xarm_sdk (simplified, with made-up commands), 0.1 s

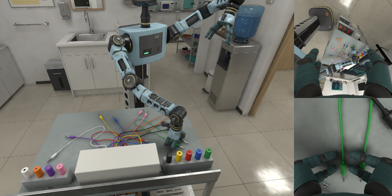R 594 -207 -7, 0 -1 -100, -26 97 -1, 25, tips 19 -21 109, 19 21 109, -19 21 109, -19 -21 109. L 452 228 466, -1 -41 -91, 100 -3 0, 112, tips 19 66 131, 19 -66 131, -19 -66 131, -19 66 131. Base. Camera 991 -684 734, -66 49 -57, 60 80 -1
right.set_servo_cartesian([594.1, -206.9, -7.2, -179.7, 0.1, -165.0])
right.set_gripper_position(193)
right.move_thumb(18.6, -21.0, 109.1)
right.move_index(18.6, 20.6, 108.9)
right.move_middle(-18.6, 20.7, 108.9)
right.move_ring(-18.6, -21.0, 109.1)
left.set_servo_cartesian([451.5, 228.1, 466.2, 180.0, 24.0, 88.3])
left.set_gripper_position(850)
left.move_thumb(18.6, 66.1, 131.0)
left.move_index(18.6, -66.1, 131.0)
left.move_middle(-18.6, -66.1, 131.0)
left.move_ring(-18.6, 66.1, 131.0)
base.move(0.0, 0.0, 0.0)

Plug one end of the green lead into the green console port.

right.set_servo_cartesian([592.8, -207.3, -10.1, -179.7, -0.1, -165.0])
right.set_gripper_position(153)
right.move_thumb(18.6, -15.9, 109.0)
right.move_index(18.6, 15.6, 108.8)
right.move_middle(-18.6, 15.7, 108.9)
right.move_ring(-18.6, -16.0, 109.0)
left.set_servo_cartesian([452.2, 228.1, 465.8, 180.0, 24.0, 88.3])
base.move(-0.1, 0.0, 0.0)
